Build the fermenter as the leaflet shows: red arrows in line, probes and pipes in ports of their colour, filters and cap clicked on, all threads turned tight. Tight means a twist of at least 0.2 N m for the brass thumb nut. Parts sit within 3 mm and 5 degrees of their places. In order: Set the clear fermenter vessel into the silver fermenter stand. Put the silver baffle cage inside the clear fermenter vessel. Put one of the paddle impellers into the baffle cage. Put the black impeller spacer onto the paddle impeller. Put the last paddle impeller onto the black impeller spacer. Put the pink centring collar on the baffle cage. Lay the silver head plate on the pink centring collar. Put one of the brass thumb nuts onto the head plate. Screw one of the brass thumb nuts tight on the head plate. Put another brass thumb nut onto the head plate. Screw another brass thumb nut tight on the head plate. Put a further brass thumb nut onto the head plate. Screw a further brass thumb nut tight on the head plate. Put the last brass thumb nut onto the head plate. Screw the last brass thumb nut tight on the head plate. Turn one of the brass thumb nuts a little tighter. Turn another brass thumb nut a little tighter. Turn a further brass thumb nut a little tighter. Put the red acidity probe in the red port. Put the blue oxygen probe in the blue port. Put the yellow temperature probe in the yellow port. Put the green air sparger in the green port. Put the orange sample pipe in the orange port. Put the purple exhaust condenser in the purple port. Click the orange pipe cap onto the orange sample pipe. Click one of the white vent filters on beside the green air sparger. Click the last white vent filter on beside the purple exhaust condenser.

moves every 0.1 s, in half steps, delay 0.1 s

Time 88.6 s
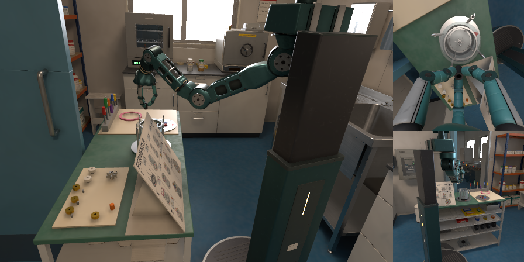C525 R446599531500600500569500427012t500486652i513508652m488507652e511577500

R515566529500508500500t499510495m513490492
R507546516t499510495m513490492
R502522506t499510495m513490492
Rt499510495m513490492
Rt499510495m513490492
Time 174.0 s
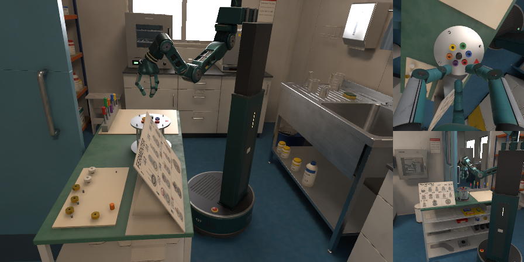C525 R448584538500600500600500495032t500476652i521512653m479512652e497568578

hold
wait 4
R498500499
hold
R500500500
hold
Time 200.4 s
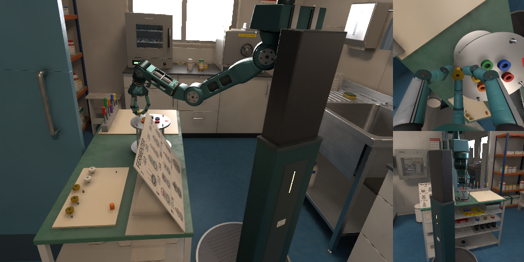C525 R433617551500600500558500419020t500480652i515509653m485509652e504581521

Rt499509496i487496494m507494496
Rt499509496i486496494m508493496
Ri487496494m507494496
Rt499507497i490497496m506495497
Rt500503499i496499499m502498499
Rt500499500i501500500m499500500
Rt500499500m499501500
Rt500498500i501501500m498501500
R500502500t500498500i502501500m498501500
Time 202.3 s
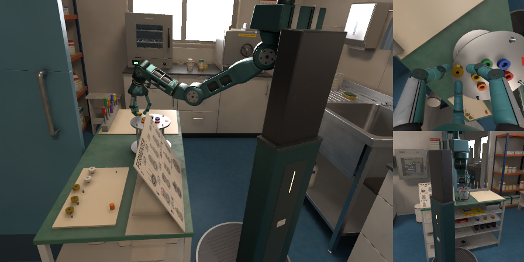C525 R433615550501600498558498419036t500474653i523513653m478513652e503580522

R499492488490500493500
R499492488490500493500
R501494490490500493500
R500494494
hold
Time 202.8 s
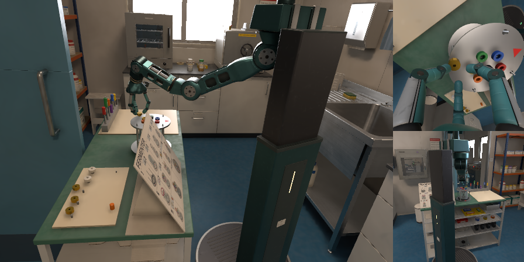C525 R433613547507599490558488419036t500474653i523513653m478513652e500574523

hold
hold
R500506500t500500499
R502510500
R508508506
R513506513
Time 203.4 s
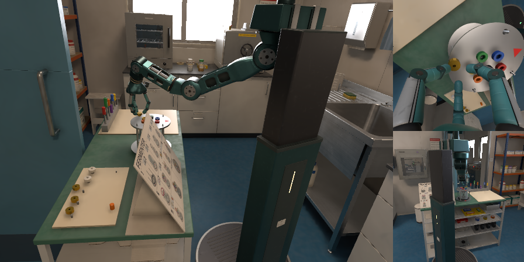C525 R433614547507599490558488419036t500474652i523513653m478513652e500575523

R521504515
R525506512
R528506504t500499501
R526506496t500500501
R525506488
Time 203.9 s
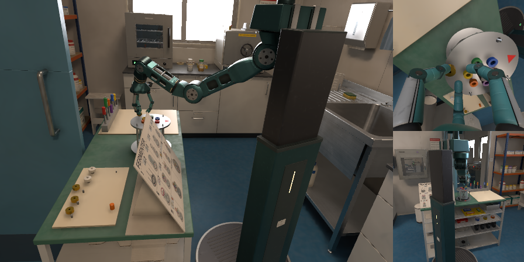C525 R437614550506599491558489419037t500472652i523513653m478513652e503578524

R519506481
R512506475t500504500
R502506470
R492504469t500504499
R484504471
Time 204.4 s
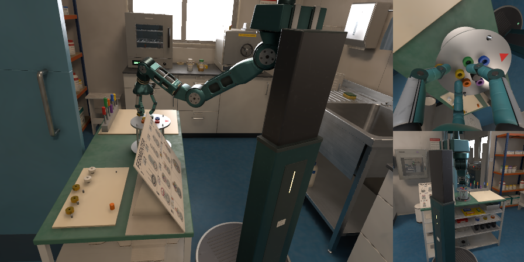C525 R441614545507599490557488419035t500476652i523513653m478513652e505582521

R477502483
R477500490t500499500
R478498499t500498500
R480500507t500497501
R481502513t500497501
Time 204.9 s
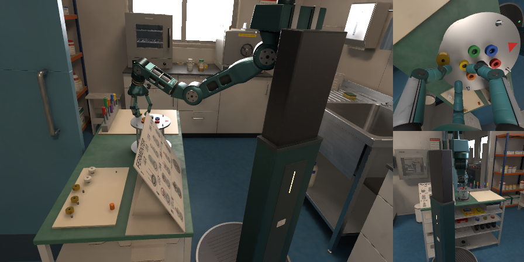C525 R435614542507599490558488419034t500476652i523513653m478513652e502579520

R483502519t500496502
R490502525t500494502
R498502530t500492502
R508502531t500492502
R518502529t500493502
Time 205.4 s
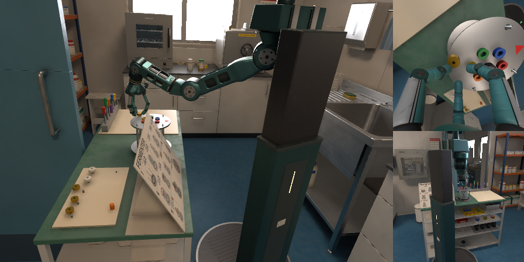C525 R432614546507599490558488420035t500474652i523513653m478513652e500575522

R525502520
R527504510
R524502500t500501500
R522502493
R521502487t500504499
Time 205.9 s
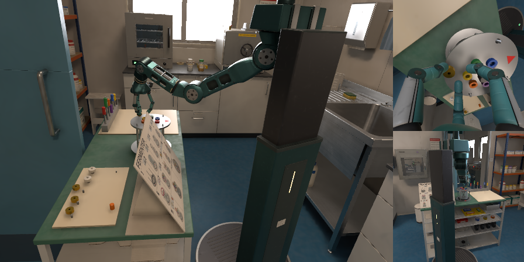C525 R438614550507599490558488419040t500468654i523513653m478513652e503579524

R517502481t500506499
R510500475t500507499
R502502472t500508498
R490502471t500506498
R480500471t500506498
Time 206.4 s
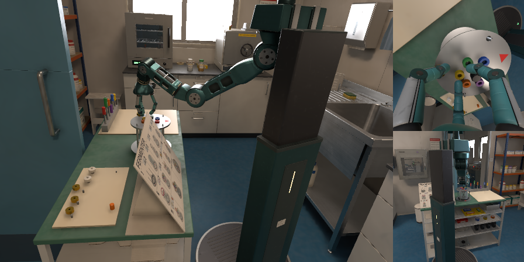C525 R441615546507599490557488419036t500473653i523513653m478513652e505582522

R471498476
R475500488t500499500
R478500499t500497501
R480498507
R481500515t500496501
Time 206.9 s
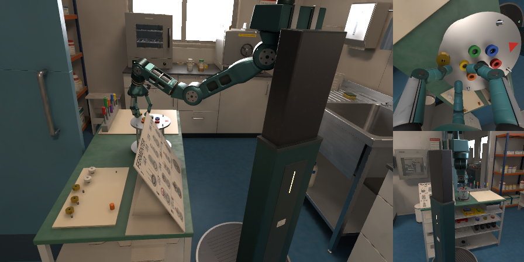C525 R435615542507599490558488419034t500477652i523513653m478513652e502579520

R485500519
R490502525t500494502
R496502528t500493503
R502502524t500492503
Rt500493502
